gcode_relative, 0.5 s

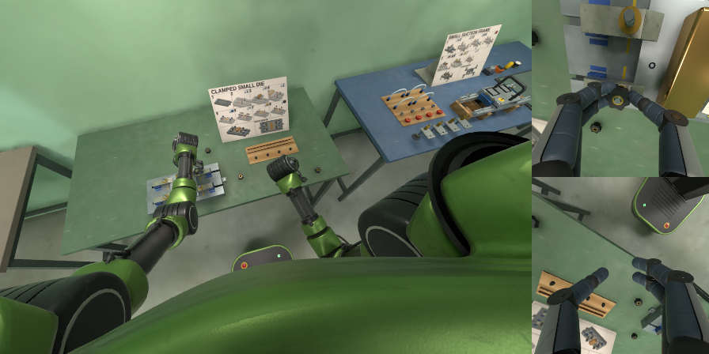R 417 -194 173, 0 0 -100, -64 76 0, 32, tips 0 -25 145, 12 24 146, -12 24 146. L 615 213 90, 0 -14 -99, -7 99 -14, 18, tips 0 18 144, 12 -15 146, -12 -19 147. Base. Camera 95 -16 957, 42 -11 -90, -25 -97 0

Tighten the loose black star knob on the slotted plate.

T1 G91 G1 X0.0 Y0.0 Z0.0 A0.0 B0.0 C0.0 S32.2
T2 G91 G1 X0.9 Y1.4 Z0.1 A-0.1 B0.0 C-24.9 S2.8
T2 M100 (thumb) 0.0 1.3 1.5
